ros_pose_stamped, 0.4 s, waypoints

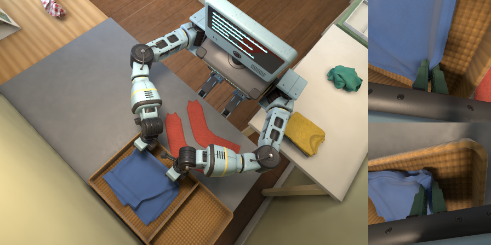R 667 -81 48, 32 -1 -95, -95 4 -32, 10. L 670 104 50, 32 -1 -95, -95 5 -32, 7. Base. Camera 798 105 1041, -35 -12 -93, -64 76 14
right_pose: {position: {x: 0.6666, y: -0.0814, z: 0.0479}, orientation: {x: -0.685, y: 0.711, z: -0.113, w: 0.113}}
right_gripper: {position: 0.0102}
left_pose: {position: {x: 0.6703, y: 0.1036, z: 0.0504}, orientation: {x: -0.679, y: 0.717, z: -0.113, w: 0.115}}
left_gripper: {position: 0.0069}
base: {forward: 0.0000, left: 0.0000, turn_left: 0.000}

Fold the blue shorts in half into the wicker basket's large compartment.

right_pose: {position: {x: 0.6611, y: -0.0811, z: 0.0462}, orientation: {x: -0.686, y: 0.711, z: -0.109, w: 0.106}}
right_gripper: {position: 0.0342}
left_pose: {position: {x: 0.6649, y: 0.1046, z: 0.0481}, orientation: {x: -0.680, y: 0.717, z: -0.109, w: 0.109}}
left_gripper: {position: 0.0340}
base: {forward: -0.0001, left: -0.0002, turn_left: 0.000}
